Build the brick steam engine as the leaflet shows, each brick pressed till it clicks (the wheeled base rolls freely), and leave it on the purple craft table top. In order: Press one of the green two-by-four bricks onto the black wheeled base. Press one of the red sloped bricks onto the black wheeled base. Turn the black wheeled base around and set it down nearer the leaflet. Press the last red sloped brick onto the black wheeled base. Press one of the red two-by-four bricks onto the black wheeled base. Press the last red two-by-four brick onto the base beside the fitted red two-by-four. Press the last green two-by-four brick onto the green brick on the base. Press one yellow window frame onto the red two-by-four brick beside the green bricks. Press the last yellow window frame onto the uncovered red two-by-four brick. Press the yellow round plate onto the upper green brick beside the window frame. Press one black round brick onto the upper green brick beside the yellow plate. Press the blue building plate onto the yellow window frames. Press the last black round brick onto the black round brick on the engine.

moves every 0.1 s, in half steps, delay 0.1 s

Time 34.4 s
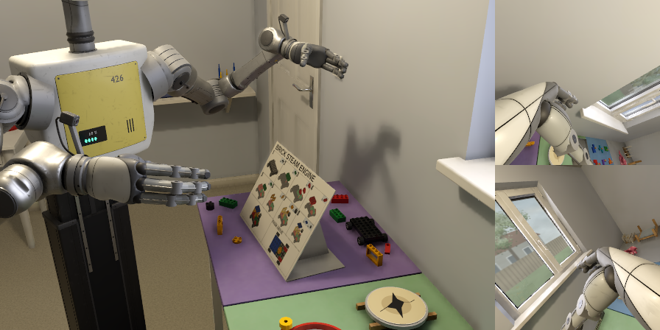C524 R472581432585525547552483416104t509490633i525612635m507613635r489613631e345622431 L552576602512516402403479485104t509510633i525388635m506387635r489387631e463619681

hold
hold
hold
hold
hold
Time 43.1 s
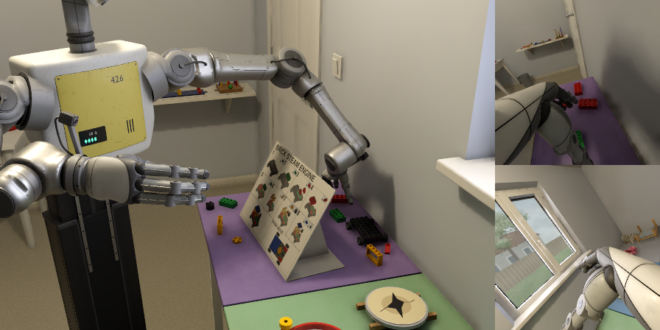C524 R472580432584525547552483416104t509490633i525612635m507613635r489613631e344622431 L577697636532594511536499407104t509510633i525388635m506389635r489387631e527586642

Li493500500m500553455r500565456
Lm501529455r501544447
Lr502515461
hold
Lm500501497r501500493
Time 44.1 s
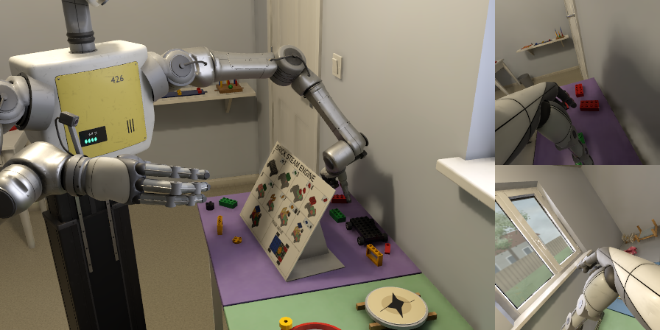C524 R472581432584525547552483416104t509490633i525612635m507613635r489613631e344622431 L575694638533594511536499407065t509505634i516396636m507453581r489456571e527583644

L471426498506502495500i500503500
L477440487506502495500t499503500i500507501m500500499
L491488474500500500500t500489501i501516501m500500497r500500497
L502546465496498507500t500499500i499499500m500499500r499500500
L505580468494498507500i499494499m500500501r500500501
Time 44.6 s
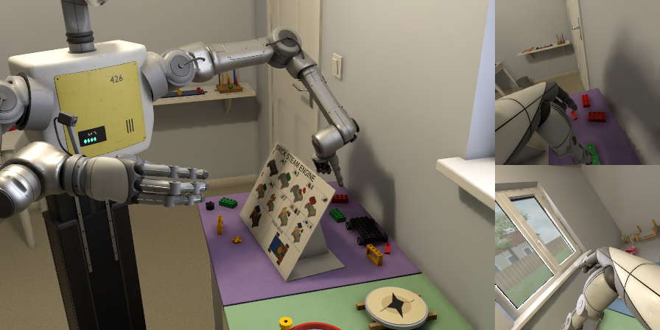C524 R472580432585525547552483416104t509490633i525612635m507613635r489613631e344622431 L569681637536592513534500406051t511497635i517407636m507453579r489456570e525572648

L500586479497498503500
L495572490t500502499
L491554493i500499500
L492530498
hold
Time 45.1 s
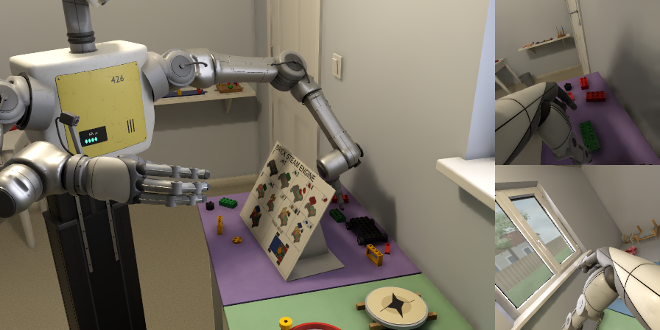C524 R472581432584525547552483416104t509490633i525612635m507613635r489613631e344622431 L569701631532594512536499407055t511498634i516401635m507453580r489456571e527589641

L498500499
L498498499
Lt500499500
L501508502t501496500i501504500
L510528503t501495500i500505500
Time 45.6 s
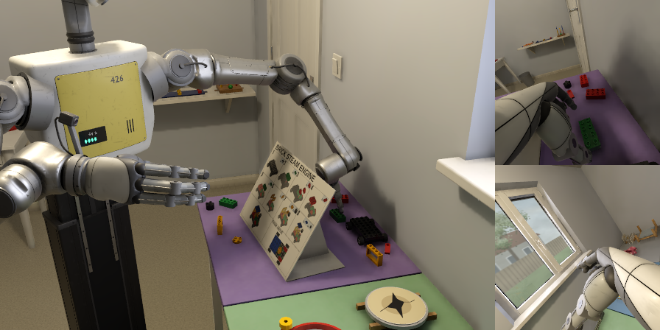C524 R472581432584525547552483416104t509490633i525612635m507613635r489613631e344622431 L569703631532594512536499407054t511497634i516400635m507453580r489456571e527591641

L512542503t501495500i500505500
L509542505t501495500i500505500
L505530504t501495500i500505500
L504518501t501495500i500505500
L502506501t501496500i500505500
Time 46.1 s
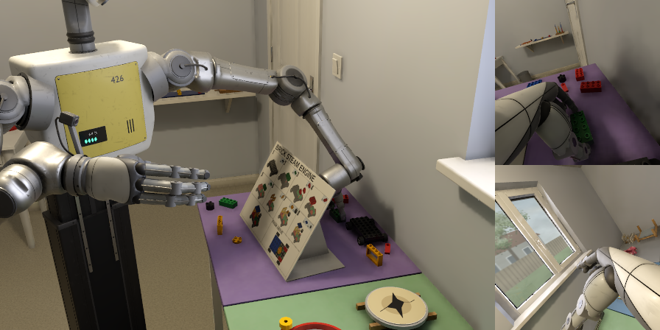C524 R472581432584525547552483416104t509490633i525612635m507613635r489613631e344622431 L572713632532594512536499407042t512489634i516409635m507453580r489456571e527599637

Lt501496500i500505500
L498498499t500492500i501509500m500500499r500500499
Lt501476497i502524497m500500497r500500497
Lt503461491i504538490m500500496
Lt503459490i504540489r500500497
Lt504458489i505541488m500500497r500500497
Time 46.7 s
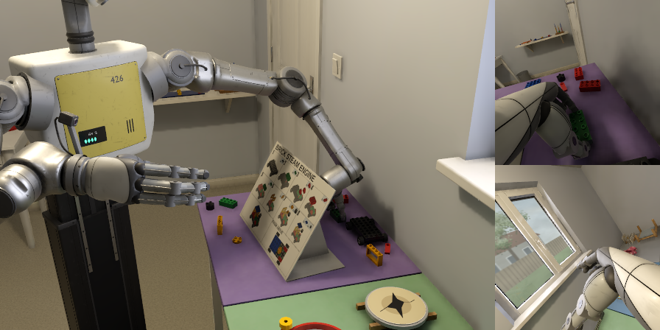C524 R472581432584525547552483416104t509490633i525612635m507613635r489613631e344622431 L572714632532594512536499407037t513486634i516413635m507453577r489456568e527600637

Lt504458489m500500497r500500497
Lt503459489m500500497r500500497
Lt503459489m500500497r500499497
Lt504459489m500500497r500499497
Lt504459489m500500497r500499497
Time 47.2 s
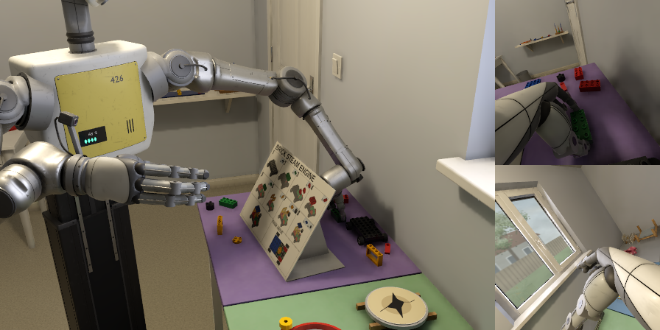C524 R472581432584525547552483416104t509490633i525612635m507613635r489613631e344622431 L572714632532594511536499407036t513485634i520413636m507453573r489456564e527600637

Lt504459489m500500497
L501486502t505459489m500499498r500499498
L507466506t505459489m500499498r499498499
L515442504t505459489m500499499
L524422505499504498500t506459489
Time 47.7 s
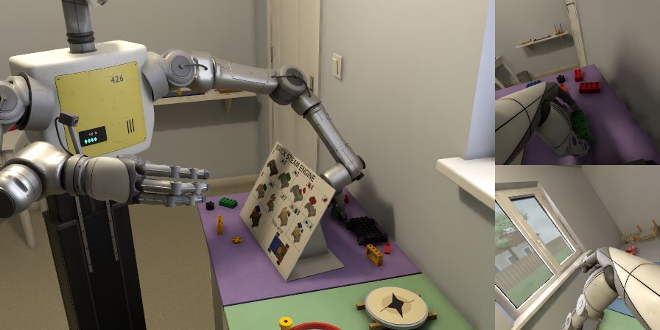C524 R472581432584525547552483416104t509490633i525612635m507613635r489613631e344622431 L573711632532594511536499407037t513485634i521413636m507452568r489454560e527598638

L536420492497510495500t506459489
L546430472496514493500t506459489
L547446445498514493500t506459489
L538456426498510493500
L525470412499506496500
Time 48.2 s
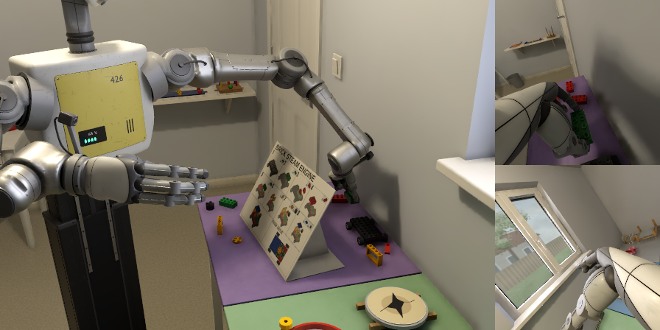C524 R472580432585525547552483416104t509490633i525612635m507613635r489613631e344622431 L584693627537593506527496404037t513485634i521413636m507452568r488453560e529586640

L515482404
L510498401501498502500
L509514405500492506500
L509536424500490506500
L512554449501492504500
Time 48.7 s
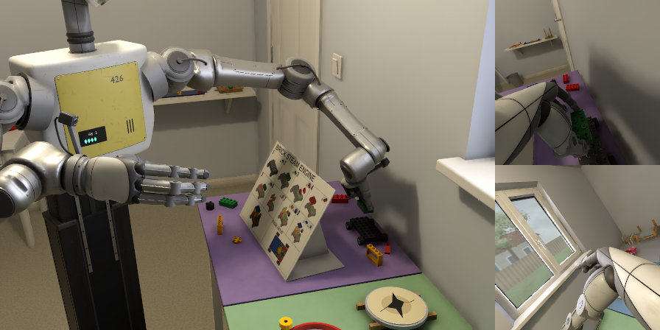C524 R472580432584525547552483416104t509490633i525612635m507613635r489613631e344622431 L589690602536593506527496404037t513485634i521413636m507452568r488453560e534593626

L512554472501496502500t509459488
L510544488
L506526495t509459488
Lt509459489
Lt509459489
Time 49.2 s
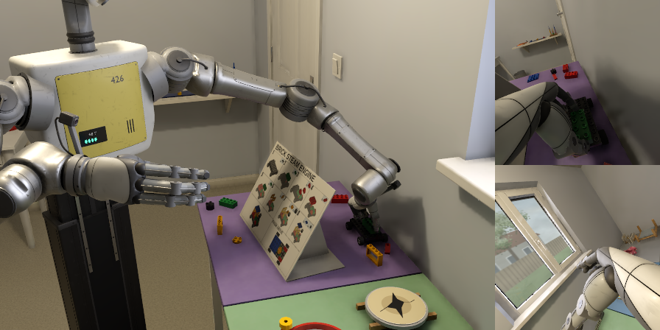C524 R472581432584525547552483416104t509490633i525612635m507613635r489613631e344622431 L592703594533594509531498405037t513485634i521413636m507452568r488453560e534604612

Lt510459488
Lt510459488
L498500501t510459488
L495504503499500502500t511459488
L495504503499500504500t511459488
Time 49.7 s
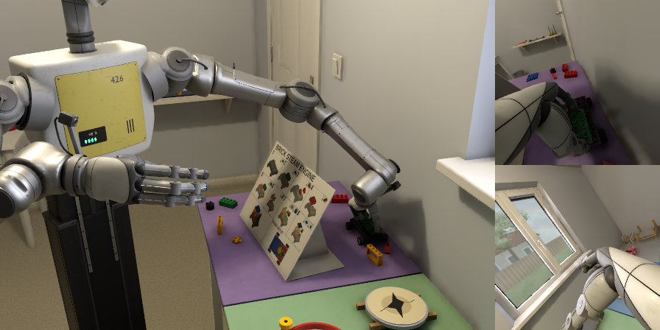C524 R472581432584525547552483416104t509490633i525612635m507613635r489613631e344622431 L592703594533594508531497405037t513485634i521413636m507452568r488453560e534605612

L498502501t511459488i500542487
L498502501t511459488
L498502501t512459488i503541488
L498504501t512458488i506540489
L498506499t511458488
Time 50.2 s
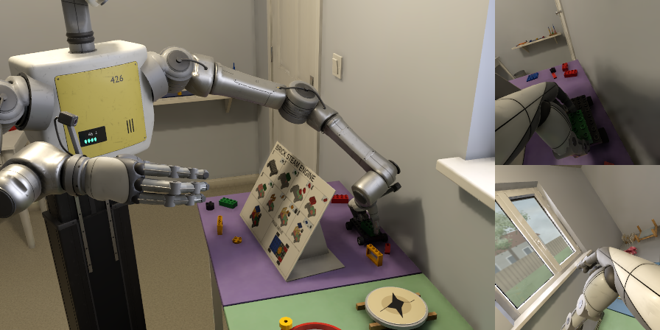C524 R472580432584525547552483416104t509490633i525612635m507613635r489613631e344622431 L592704594532594508531498405037t513485634i514413635m507452568r488453560e534606612

L498506499t511458488
Lt511458488
Lt511458488
Lt511458488
Lt511458488
L498502501t510458488
L498498501t510458488
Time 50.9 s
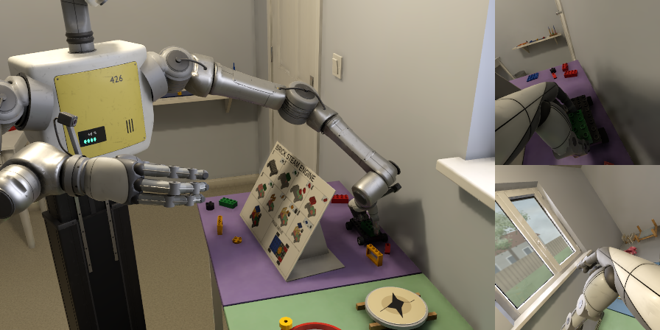C524 R472581431585525547552483416104t509490633i525612635m507613635r489613631e344622431 L592705594532594509531498405037t513485634i514413635m507452568r488453560e534606611

L498494501t510459488
L498492501t510459488
L499492502500506500500t510459488
L501494502500516500500t510458489
L501496502501516498500t509458489
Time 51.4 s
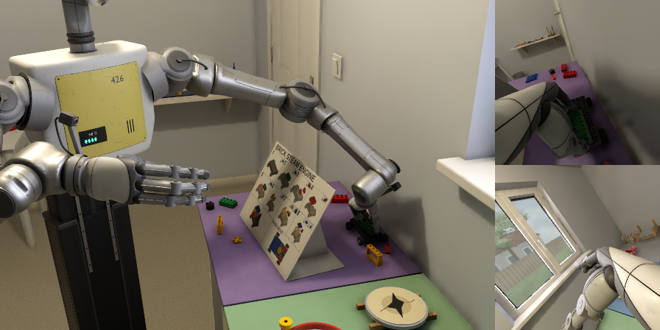C524 R472580432584525547552483416104t509490633i525612635m507613635r489613631e344622431 L592704595532594507528498404037t513486634i514413635m507452568r488453560e534605612

L499498502501508498500t509458489
L498498501
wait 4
L498496501
hold
hold
hold
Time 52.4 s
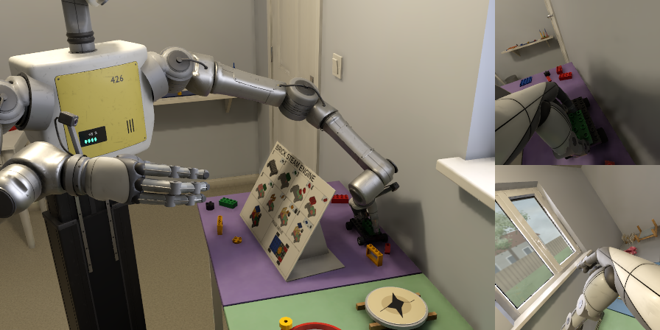C524 R472580432584525547552483416104t509490633i525612635m507613635r489613631e344622431 L593704595533594506522498403037t513486634i514413635m507452568r488453560e534604614

L496500501502500499500
L496502501503500497500
L496502499t507458489i507540489
L496502499t507458489
L498504499t507458489
L498504499t507459488i504541488
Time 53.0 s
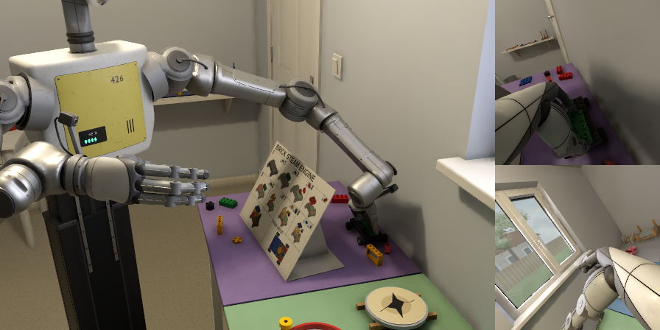C524 R472581432584525547552483416104t509490633i525612635m507613635r489613631e344622431 L592705595534594507522499403037t513486634i517413635m507452568r488453560e534604613

Lt506459489
Lt506459489
hold
L498504501
hold
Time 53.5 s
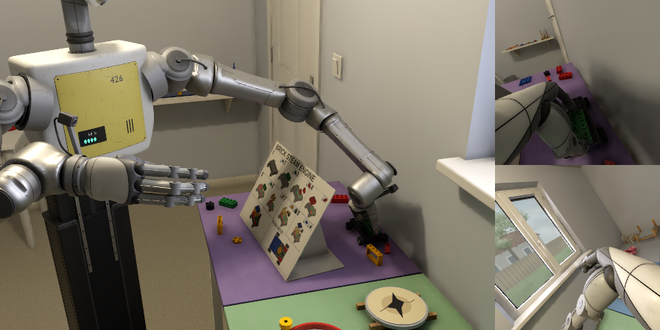C524 R472581431584525547552483416104t509490633i525612635m507613635r489613631e344622431 L592705595534594507522499403037t513485634i517413635m507452568r488453560e534605613

L498500501
L498494499
L496490499
L496492499501496498500
L496494499501494498500
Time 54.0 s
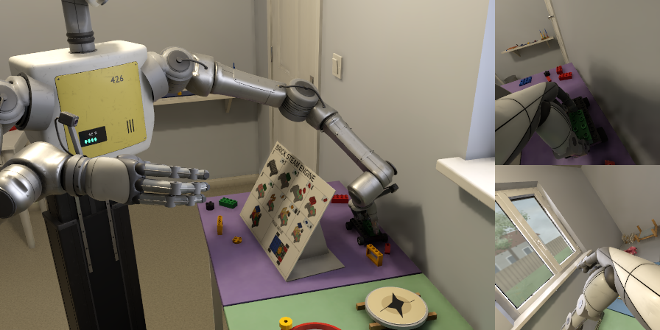C524 R472581432584525547552483416104t509490633i525612635m507613635r489613631e344622431 L592704595534594507522499403037t513485634i517413635m507452568r488453560e534604613

L496498499500494500500
L498500499500496500500
hold
L498500499
L496500501
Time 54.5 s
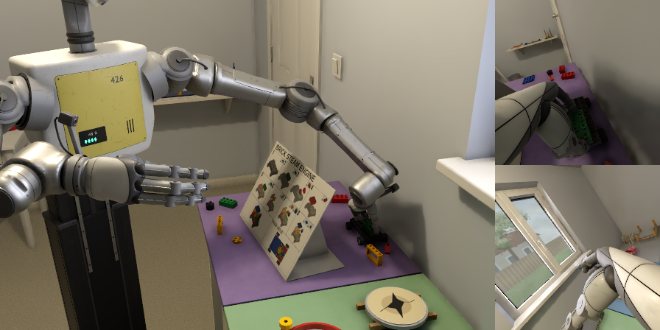C524 R472581432584525547552483416104t509490633i525612635m507613635r489613631e344622431 L592704595534594508526499404037t513485634i517413635m507452568r488453560e534605612

L496502501
L498504501
hold
hold
hold
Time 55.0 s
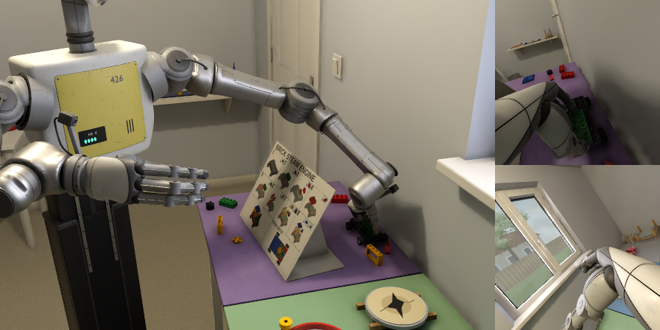C524 R472580432585525547552483416104t509490633i525612635m507613635r489613631e344622431 L592705595534593508526499403037t513485634i517413635m507452568r488453560e534605612

L498508499
L498512499
L496516501
L496518501499500502500
L498520501
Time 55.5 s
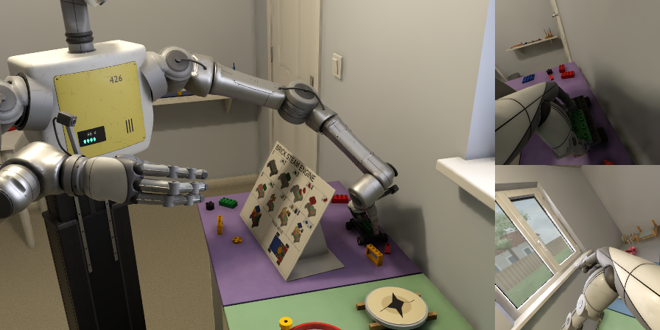C524 R472580431585525547552483416104t509490633i525612635m507613635r489613631e344622431 L592705594535593509526499404037t513485634i518413635m507452568r488453560e534606611

hold
L498516501t504459489
Lt504459489
L496516501t504459489
Lt504459489
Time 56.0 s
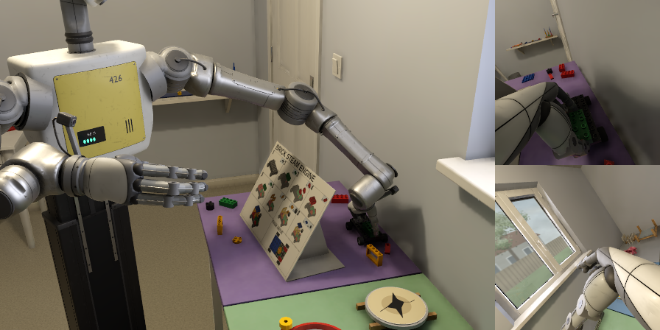C524 R472581431585525547552483416104t509490633i525612635m507613635r489613631e344622431 L592706594534594508527499404037t513485634i518413635m507452568r488453560e534607611

Lt503459489
Lt503459489
Lt503459489
L497506503t503459489
L496486505t503459489
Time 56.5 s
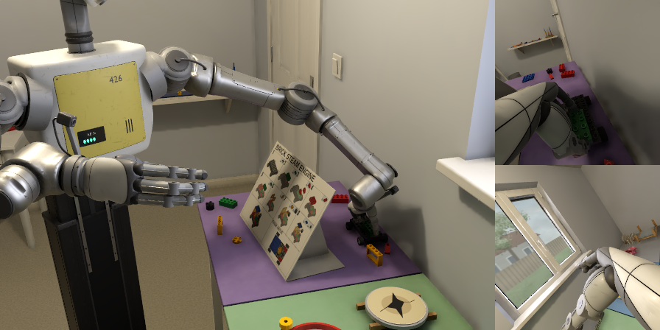C524 R472581431585525547552483416104t509490633i525612635m507613635r489613631e344622431 L592706594534594508527499404037t513485634i518413635m507452568r488453560e534607611

L493458509498500501500t504459489
L488422513494496500500t504459489
L478402519490496499500t504459489
L471398521488496499500t504459489
L467400522490496499500t504459489
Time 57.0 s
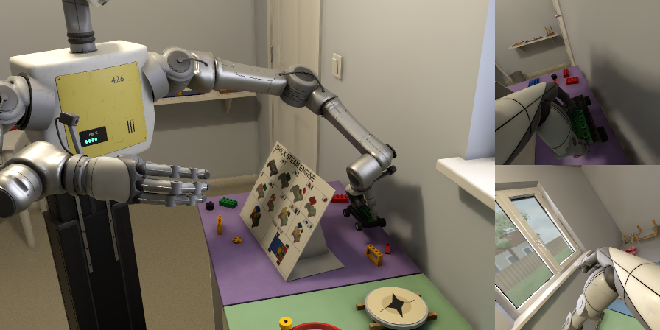C524 R472580432584525547552483416104t509490633i525612635m507613635r489613631e344622431 L589690597534594504528493404037t513485634i517413635m507452568r488453560e535595621

L463402521494496500500t504459489
L469436520t504459489
L486502521501500502500t504459489
L504560522506502502500t504459489
L517586520508504500500t503459489
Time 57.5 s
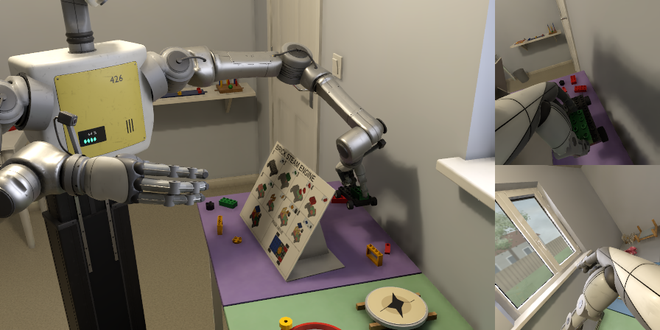C524 R472580432585525547552483416104t509490633i525612635m507613635r489613631e344622431 L583679603534594501529490405037t513485634i517413635m507452568r488453560e532581634

L524588519510504501500t503459489
L522580519512504501500t503459489
L518566518511504499500t503459489
L515548515t503459489
L509528513t503459489
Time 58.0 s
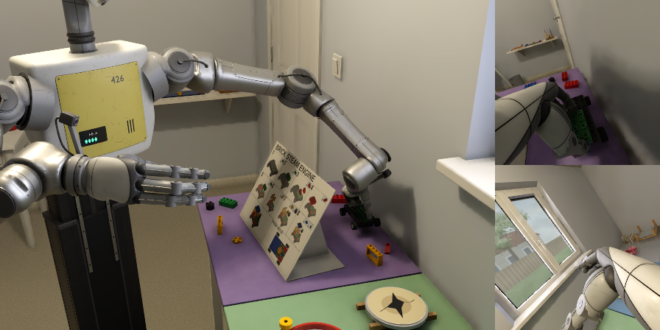C524 R472581432584525547552483416104t509490633i525612635m507613635r489613631e344622431 L590701608534594508527499404037t513485634i517413635m507452568r488453560e533599624

L502510507t503459489
Lt503459489
Lt503459489
Lt503459489
Lt503459489
Lt503459489
L498502499t503459489
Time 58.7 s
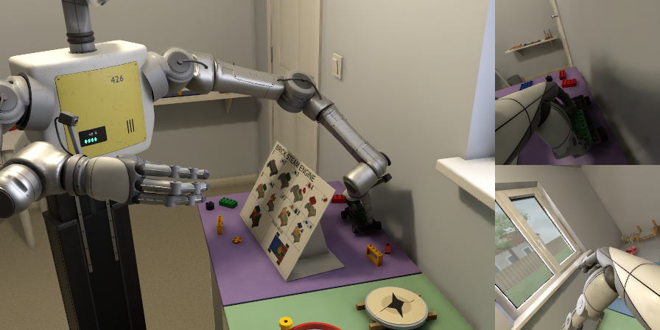C524 R472580432584525547552483416104t509490633i525612635m507613635r489613631e344622431 L591703609534594508526499404037t513485634i517413635m507452568r488453560e533600623

L500508500t503459489
L498510499t503459489
L498508499t503459489
L498504499500500500500t503459489
Lt503459489
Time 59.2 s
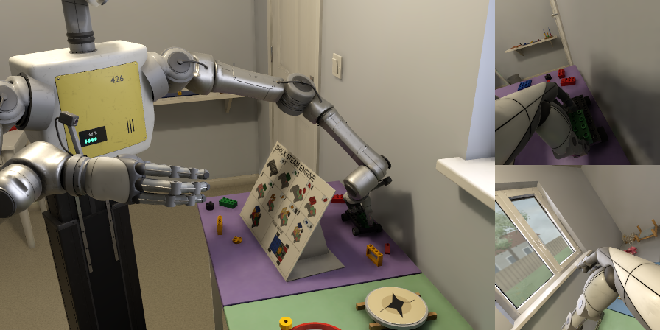C524 R472580432584525547552483416104t509490633i525612635m507613635r489613631e344622431 L591705609534594508526499404037t513485634i517413635m507452568r488453560e533602622

L498498501t503459489
Lt503459489
Lt503459489
L498498499t503459489
Lt502466492i503534492
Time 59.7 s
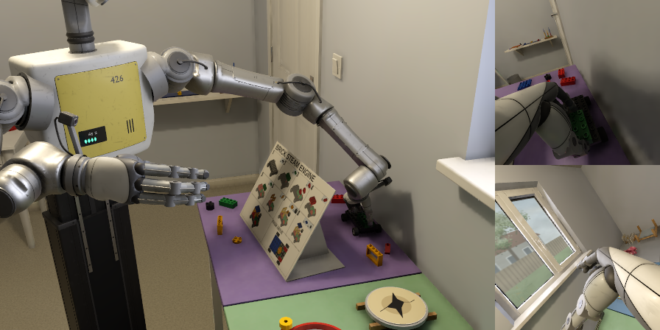C524 R472580432584525547552483416104t509490633i525612635m507613635r489613631e344622431 L591706609534594508526499404037t513485634i517413635m507452568r488453560e533602622

Lt500487499i501513499
Lt500501500i500499500
hold
hold
Lt500500499i500499500
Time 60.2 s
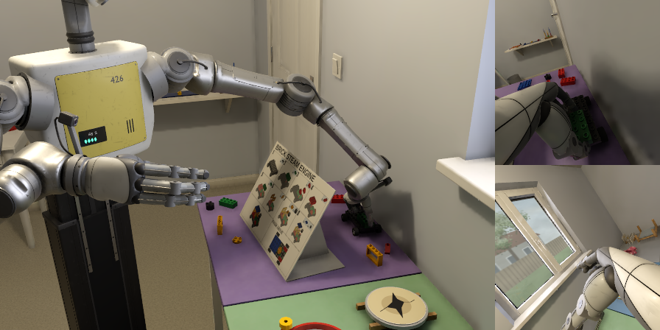C524 R472581432584525547552483416104t509490633i525612635m507613635r489613631e344622431 L591706609534594508526499404041t512488634i517410635m507452568r488453560e533603622

Lt500502500i500498500
Lt499507500i500494500m500501503r500501503
Lt499509500i500492500m500501506r500501505
Lt498508500i499491500m500500506r500501506
Lt499504500i499495500m500500507r500501506
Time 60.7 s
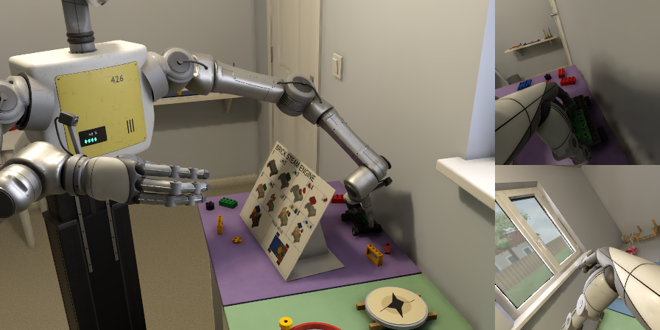C524 R472580432584525547552483416104t509490633i525612635m507613635r489613631e344622431 L591706609534594508526499404052t511496634i517403636m507453572r489454564e533603621

Li500499500m500500506r501501505
Li500501500r501502504
L494484500m500500502
L490470499
L488458499m500500501
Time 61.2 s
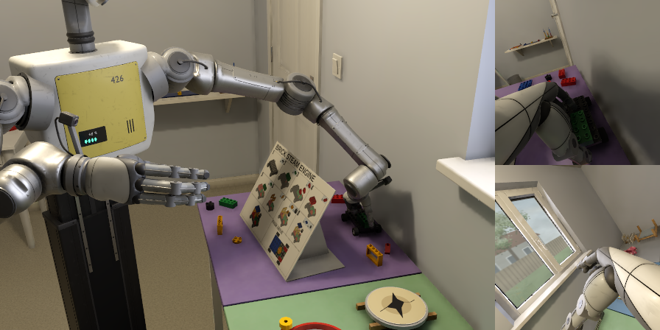C524 R472581432584525547552483416104t509490633i525612635m507613635r489613631e344622431 L591704609534594509526499404056t511498634i516400636m507453580r490457571e533602622

L485454496
L486458498
L490468499
L494482500
hold
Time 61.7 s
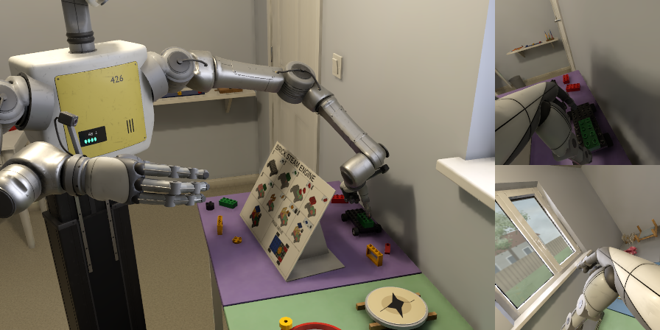C524 R472580432584525547552483416104t509490633i525612635m507613635r489613631e344622431 L588694608534594508526499404056t511498634i516400636m507453580r490457571e533594627

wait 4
L497498497
hold
hold
L498496501
hold
Li500499500
Lt500502500i500497500
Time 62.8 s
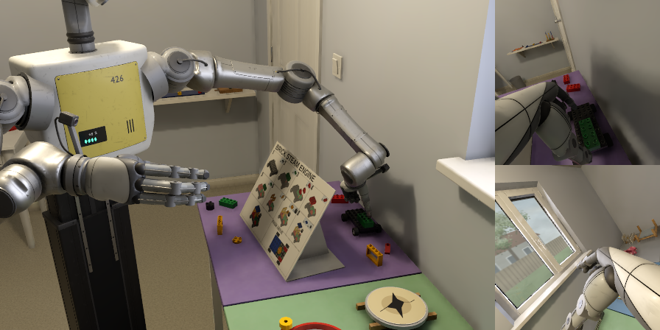C524 R472580432584525547552483416104t509490633i525612635m507613635r489613631e344622431 L588694608534594508526499404056t511498634i516400636m507453580r490457571e533594627

Lt499507501i500492500
Lt498510500i500490499
Lt499509499i500492499
hold
hold
hold
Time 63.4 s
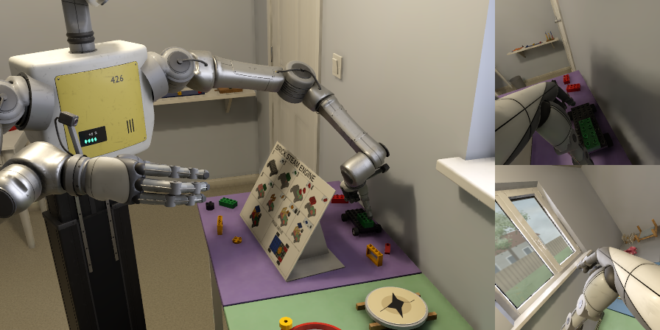C524 R472581432584525547552483416104t509490633i525612635m507613635r489613631e344622431 L588694608534594508526499404073t509510633i516389635m507453580r490457571e533594627

hold
L496482493499504504500t501495501i500503501
L495466480498510508500t501491501i500507501
L502454463499518510500t502489500i500509500
L511450447501526513500t502490500i500510500
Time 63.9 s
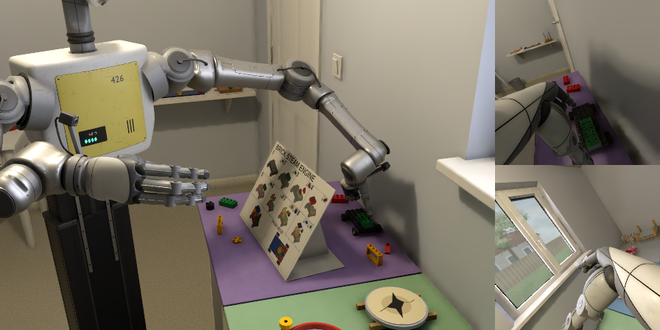C524 R472580432584525547552483416104t509490633i525612635m507613635r489613631e344622431 L587691606531595506523499403066t509505634i516393636m507453580r490457571e534591627

L519458433501528511500t502490498i500509498
L526470424502530509500t502490495i500510495
L531492421500530506500t503490492i500510492
L533514428501530502500t503491490i500509490
L533542445501532498500t502491493i500509493
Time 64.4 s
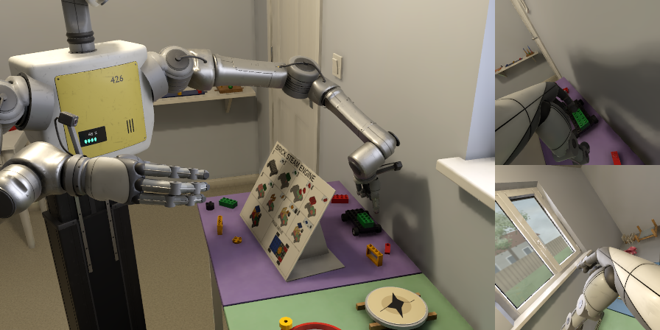C524 R472581431584525547552483416104t509490633i525612635m507613635r489613631e344622431 L593683588523597500498501400039t513487629i517411630m507453580r490457571e537589619

L529564465502532494500t502491497i501509497
L518576482500526494500i500504499
L506576493498518493500i500504500
L500564500t499501502i501506498m500500499r500500499
L495548503t499507501i500501500m500501500r499500500
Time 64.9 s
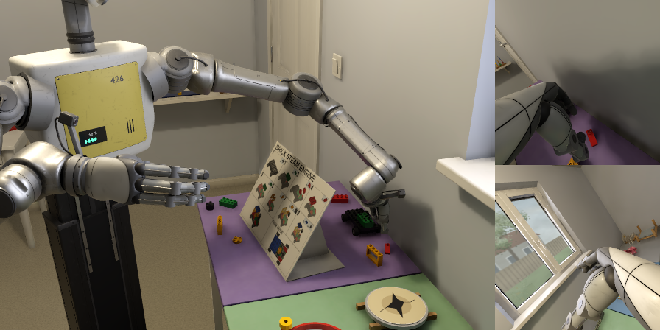C524 R472581432584525547552483416104t509490633i525612635m507613635r489613631e344622431 L600700579525597495474502404022t515476622i517423623m507453580r490457571e536600610

L494524500t500503499m500500501
L496506501t500499499m500500501r500500501
Lt501496499
Lt500496499i500504499m500500499
Lt501488497i502513496m500500497r500500497
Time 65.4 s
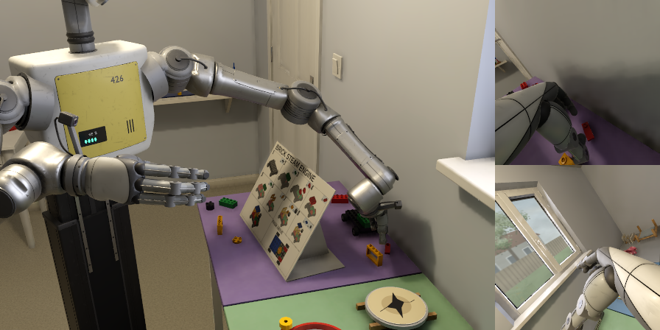C524 R472581432584525547552483416104t509490633i525612635m507613635r489613631e344622431 L600706579526597495473502404023t515478622i517424623m507453581r489457571e535604607

L498498501500502500500t500499500i500500501m500500499r500500499
L499510502t500501501i499495502m500500501r500500501
L504532501500500500500i499493502
L506546500r500500501
L506546500
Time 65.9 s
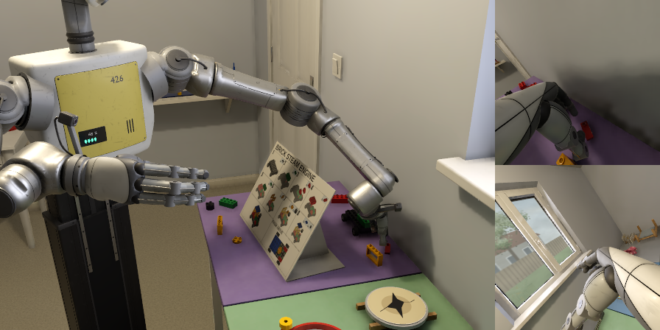C524 R472580432584525547552483416104t509490633i525612635m507613635r489613631e344622431 L601711579525597495472502404019t516474622i517424624m507453580r489457572e534609604

L504534499
L502522499
L500510500
hold
hold
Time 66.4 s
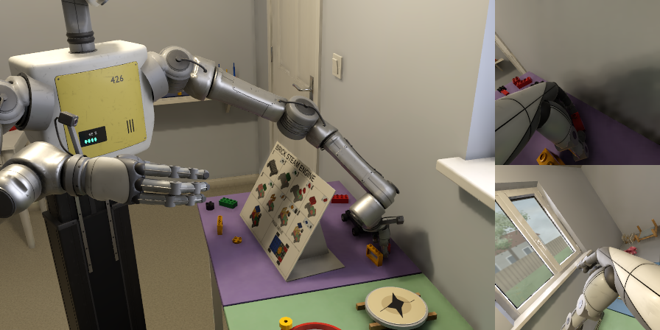C524 R472580432584525547552483416104t509490633i525612635m507613635r489613631e344622431 L602718578525597495472502404019t516474622i517424624m507453580r489457572e533614599

hold
L498498501
L498494501t500501501
hold
hold
hold
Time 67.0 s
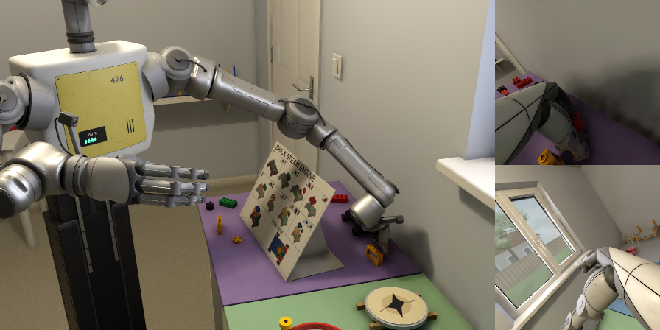C524 R472581432584525547552483416104t509490633i525612635m507613635r489613631e344622431 L602718579525597495472502404020t516474623i517424624m507453580r489457572e533613600

L498496499
hold
L498496499
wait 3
Lt501496500i501504500
Lt501494500i501505500
L498496501i500505500
Lt500498499i499501499
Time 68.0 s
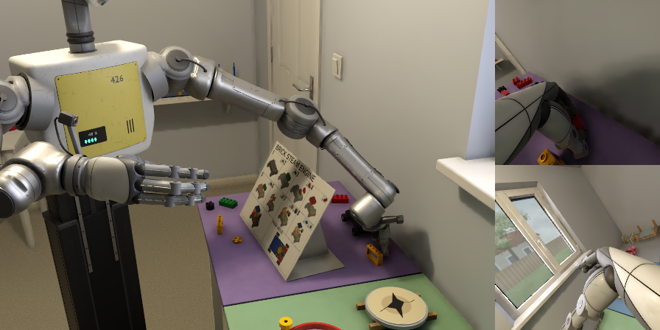C524 R472581432584525547552483416104t509490633i525612635m507613635r489613631e344622431 L602718578525597495472502404015t516471623i518427624m507453580r489457572e533613600

Lt500496498i500504498m500500499r500500499
Lt500493498i501507497m500500496r500500497
Lt500492498i501508497r500500497
Lt500492498i501507498m500500497r500500497
Lt500492498m500500497r500500497
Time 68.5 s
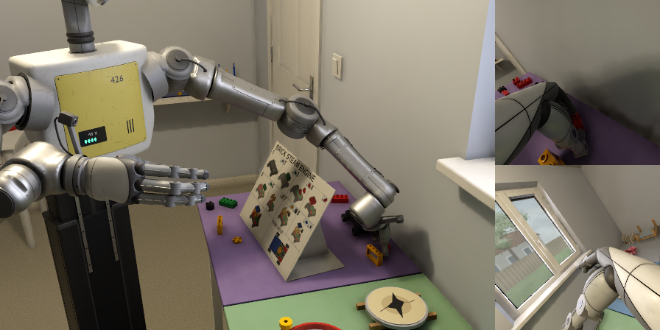C524 R472581432584525547552483416104t509490633i525612635m507613635r489613631e344622431 L602718578526597495472502404014t516471622i518429623m507453576r489457569e533613600

Lt500492498m500500497r500500497
Lt500492498m500500497r500500497
Lt500492498m500500497r500499497
Lt500492498m500500497r500499497
Lt500492498m500500497r500499497
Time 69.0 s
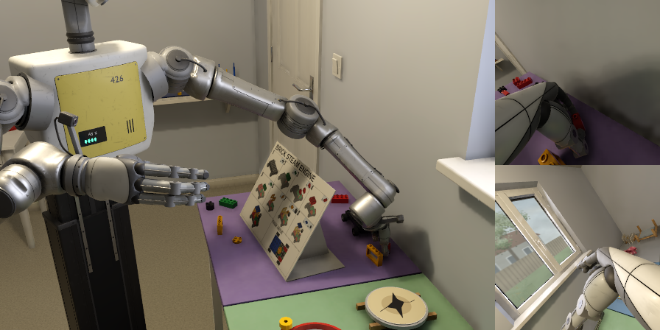C524 R472581432584525547552483416104t509490633i525612635m507613635r489613631e344622431 L602718578525597495472502404014t516470622i518429623m507453572r489456564e533613600

Lt500492497m500499497r500499498
L498500501t500492497
Lt500492498m500499499r500498499
Lt500492498m500499499
Lt500492498
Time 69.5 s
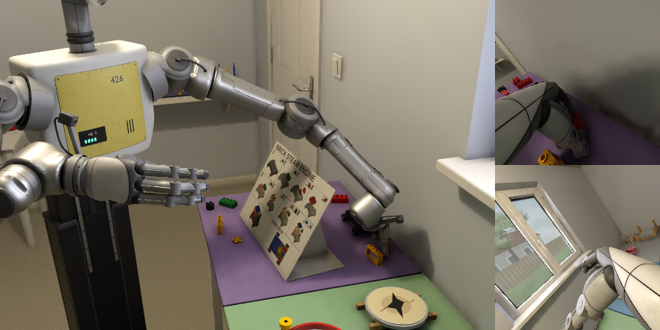C524 R472580432584525547552483416104t509490633i525612635m507613635r489613631e344622431 L602718579526597495472502404014t516471622i518429623m507452568r489454561e533613600

Lt500492498
L498496501t500492498
L498478501t500492498
L497454503500498500500t500491498
L493432510498490499500t500491498
L484422518496482501500t500492497
